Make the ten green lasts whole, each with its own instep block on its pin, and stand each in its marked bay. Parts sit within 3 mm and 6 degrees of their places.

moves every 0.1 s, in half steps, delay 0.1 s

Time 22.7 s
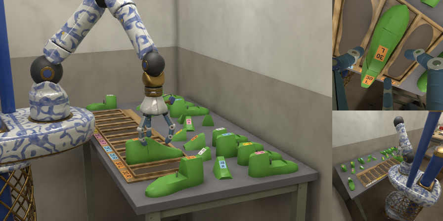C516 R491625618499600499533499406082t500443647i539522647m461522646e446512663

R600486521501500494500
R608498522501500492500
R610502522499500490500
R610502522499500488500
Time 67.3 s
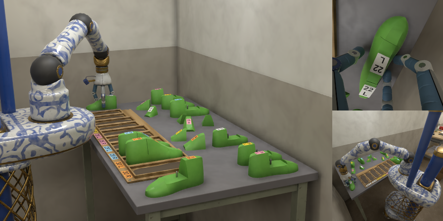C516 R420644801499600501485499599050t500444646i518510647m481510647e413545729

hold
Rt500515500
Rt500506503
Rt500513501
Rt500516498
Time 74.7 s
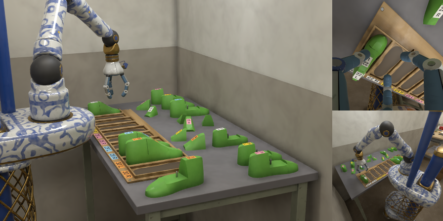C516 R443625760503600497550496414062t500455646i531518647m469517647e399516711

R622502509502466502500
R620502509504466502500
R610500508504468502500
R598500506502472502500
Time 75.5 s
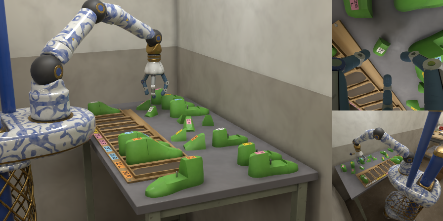C516 R485625763500600500582500443062t500455646i531518647m469517647e429531715

hold
R498500500500500500500
R500500500t500488500i493496500m506497500
Rt500487500i496497501m505498501
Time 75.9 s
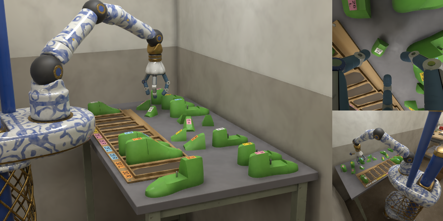C516 R486625763500600500582500443062t500452647i530517647m470517647e429532715

Ri496497501m505498501
Ri495497501m505497501
Ri495498501m504497501
Ri495498501m504497501
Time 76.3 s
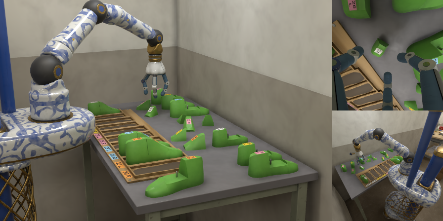C516 R486625763500600500582500443060t500442647i525514648m476514648e429532715

Ri495497500m505497501
Ri494496500m506497500
Ri493496499m507496499
Ri493496498m508496498
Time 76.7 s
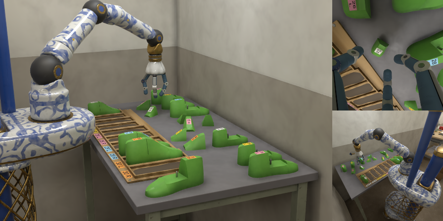C516 R486625763500600500582500443050t500442647i517510649m482510649e429532715

Ri493496498m508496498
hold
Rm503498499
R500506500
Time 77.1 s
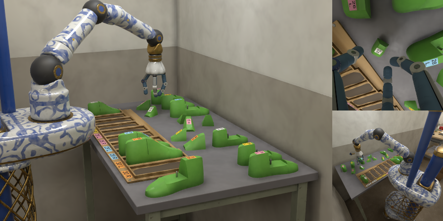C516 R486625763500600500582500443039t500442647i511506647m490506647e429532715

R500542498500504500500
R503580494500508502500
R502588496
R500576498502502500500
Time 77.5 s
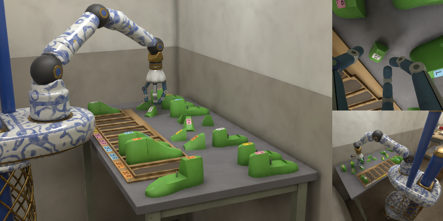C516 R486637763499600500580500440039t500442647i511506647m490506647e431536717

R496554500
R498534500
R500516500
hold
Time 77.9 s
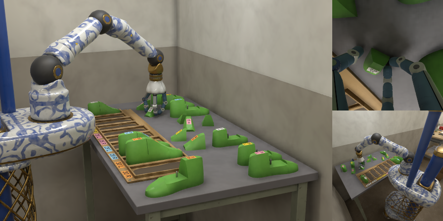C516 R486648763499600501580501440039t500442647i511506647m490506647e434542719

hold
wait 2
Rt500513500
Rt500512501
Rt500507503
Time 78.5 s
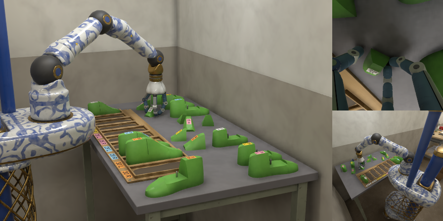C516 R486647763500600501580501440037t500445647i511506647m490506647e433542719

Rt500513499
Rt500515498
Rt500518497
Rt500517496i499497499m500497499
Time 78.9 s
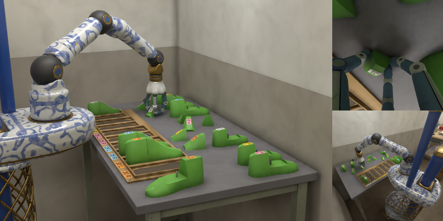C516 R486647763500600501580501440029t500459647i510508647m490508647e433542719

Rt500517496i499494499m500493499
Rt500517495i498490498m501491498
Rt500517495i497489497m503489497
Ri496489496m504489497
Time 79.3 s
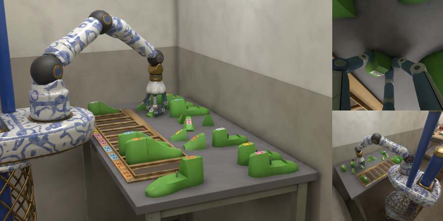C516 R486647763500600501580501440029t500461647i510510648m490510647e433542719

Ri495488495
R500496500
R504472496500492500500
R511442493500480500500
R520414484500460500500
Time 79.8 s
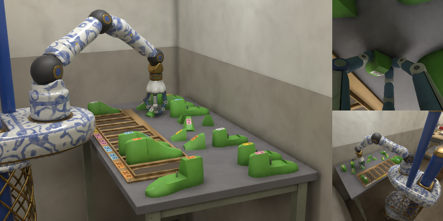C516 R486645763500600501581501442029t500461647i510510647m490510648e433541718

R528402479498442500500
R535424474498430500500
R539458470500424500500e521486472
R541484470500422500500e527496475
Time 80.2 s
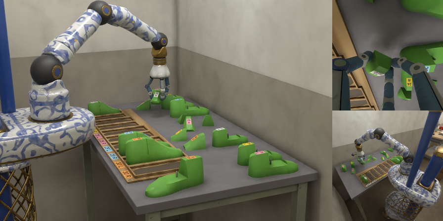C516 R493626758500600500599500485028t500461647i510510647m490510648e436531710

R541494470500420498500e533500475
R540498468500420498500
R540500468500420500500
R539500470500420500500
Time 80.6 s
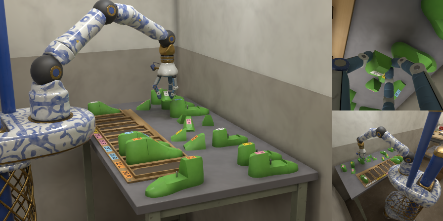C516 R502625751501600501590499543028t500461647i510510647m490510648e444532704

R541500470502420498500
R540500468502422498500
R540500468502422500500
R539500470502420500500
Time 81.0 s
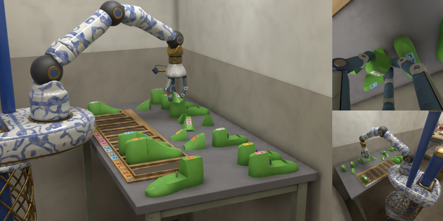C516 R509625745501600502557498582028t500461647i510510647m490510648e449532699

R539500470502420500500
R540498468502420498500
R540500468502422498500
R537504472502426500500
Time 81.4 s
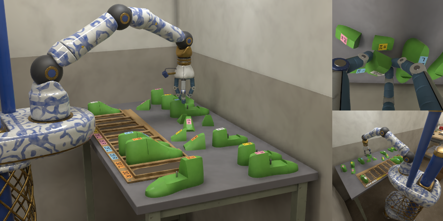C516 R519625738500600503493497600028t500461647i510510647m490510648e458537690

R533510475500434500500
R524514482500452500500
R513514489500470500500
R507508495
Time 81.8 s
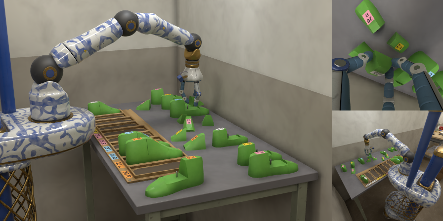C516 R525627733498600503455496589028t500461647i510510647m490510648e462541688

R502502498500496498500
hold
hold
hold
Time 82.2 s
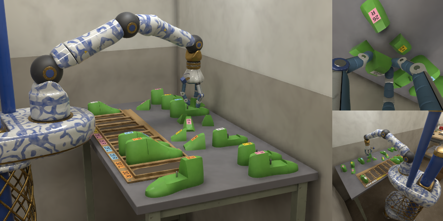C516 R526628733498600503449497586028t500461647i510510647m490510648e463542687

B500494498
B499483494
B498471489
B497462485
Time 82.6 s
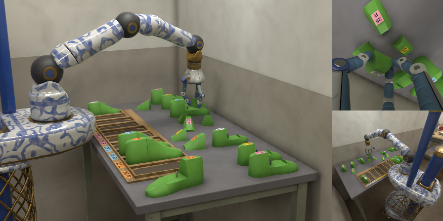C516 R529628727499600503450497587028t500461647i510510647m490510648e466542680

B497455482
B496450481
B496447480
B496447480
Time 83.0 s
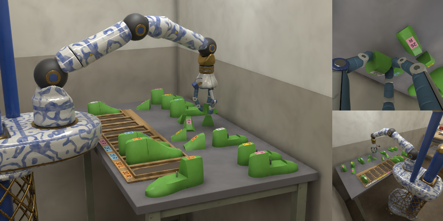C516 R541628701499600503455497589028t500461647i510510647m490510648e477542656

B496451481
B497458484
B498467487
B498477491
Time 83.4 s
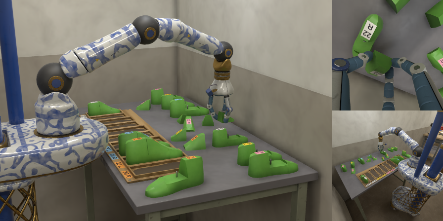C516 R552628673499600503460496591028t500461647i510510647m490510648e485542634

B499488495
R498498502500500500500
hold
hold
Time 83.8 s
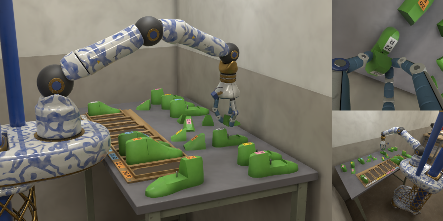C516 R554628667499600503461496592028t500461647i510510647m490510648e486542630

hold
hold
hold
R504514500502502498500
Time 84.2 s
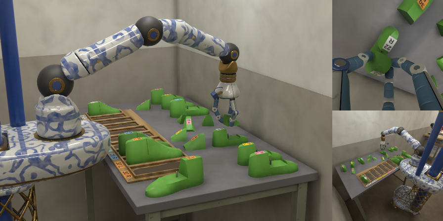C516 R554628667499600503461496592028t500461647i510510647m490510648e486542630

R508528503
R506534503502502498500
R500528500
R498514500
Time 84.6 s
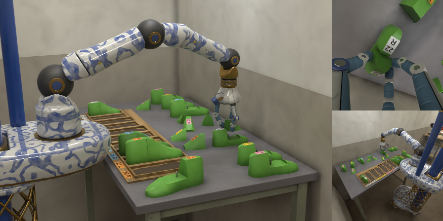C516 R555634668500600505462495592028t500461647i510510647m490510648e487545630

R498504500
R500500500
hold
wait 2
R498504500500500502500
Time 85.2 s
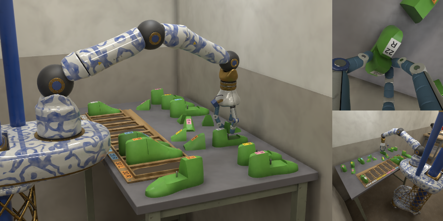C516 R555635668500600505462495592028t500461647i510510647m490510648e487545630

R496508498
R498514498500500502500
R498518500
R500520500
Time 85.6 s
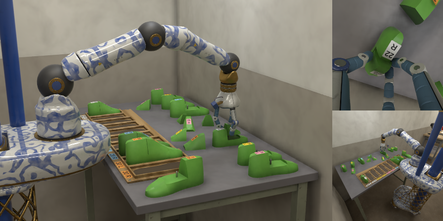C516 R555637667499600505462495592028t500461647i510510647m490510648e488546630

R500518500
R500514500
R500512500
hold
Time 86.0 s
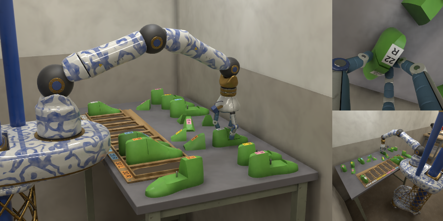C516 R555641667499600505462495592028t500461647i510510647m490510648e489549631

hold
hold
Rt500485501i504502500m496502500
hold
Rt500485501i504503500m496503500
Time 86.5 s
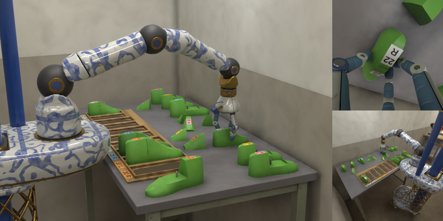C516 R555642667499600505462495592037t500452648i512510647m488510648e489549631

Rt500487499i505503500m495503500
Rt500493499i504501500m496501500
Rt500499499i503499500m497499500
Ri502498500m498498499
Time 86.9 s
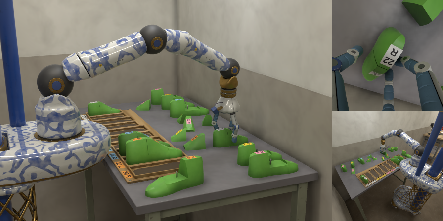C516 R555642667498600505462495592051t500441647i516512647m484512648e489549631

hold
Rt500501500
Ri501500500m499500500
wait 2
R498506504494496499500
R495510510488492497500
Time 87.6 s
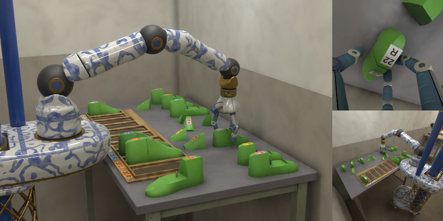C516 R555642667499600503461497592050t500443647i518511647m482510647e489549632

R495514508
R498512500
hold
R502502498
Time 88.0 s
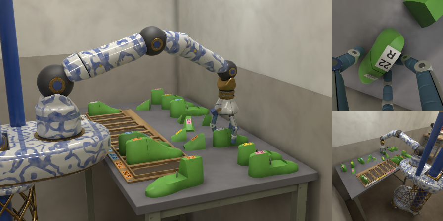C516 R554645668500600500459500591050t500443647i518511647m482510647e488551634

hold
R500500500
Rt500514500
Rt500514501
